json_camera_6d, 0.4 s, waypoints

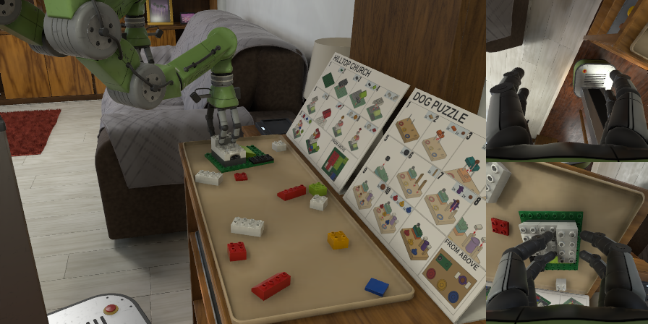R -56 -73 1278, 0 92 40, -46 -36 81, 40, tips 19 -28 146, 18 28 146, -18 28 146, -18 -28 146. L -332 -281 1454, 0 91 41, 56 34 -75, 126, tips 18 74 147, 18 -74 147, -18 -74 147, -18 74 147. Base. Camera 523, 0 -91 -41
{"right": {"position": [-0.056, -0.073, 1.278], "rotation": [-0.888, 0.186, -0.420, -0.460, -0.357, 0.813], "gripper": 0.040, "thumb": [0.019, -0.028, 0.146], "index": [0.018, 0.028, 0.146], "middle": [-0.018, 0.028, 0.146], "ring": [-0.018, -0.028, 0.146]}, "left": {"position": [-0.332, -0.281, 1.454], "rotation": [0.826, -0.229, 0.515, 0.563, 0.336, -0.755], "gripper": 0.126, "thumb": [0.018, 0.074, 0.147], "index": [0.018, -0.074, 0.147], "middle": [-0.018, -0.074, 0.147], "ring": [-0.018, 0.074, 0.147]}, "base": [0.000, 0.000, 0.000]}

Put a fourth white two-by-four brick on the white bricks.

{"right": {"position": [-0.056, -0.097, 1.262], "rotation": [-0.884, 0.189, -0.427, -0.467, -0.356, 0.809], "gripper": 0.075, "thumb": [0.019, -0.046, 0.146], "index": [0.018, 0.046, 0.146], "middle": [-0.018, 0.046, 0.146], "ring": [-0.018, -0.046, 0.146]}, "left": {"position": [-0.332, -0.281, 1.454], "rotation": [0.826, -0.229, 0.515, 0.563, 0.336, -0.755], "gripper": 0.126, "thumb": [0.018, 0.074, 0.147], "index": [0.018, -0.074, 0.147], "middle": [-0.018, -0.074, 0.147], "ring": [-0.018, 0.074, 0.147]}, "base": [0.000, 0.000, 0.000]}
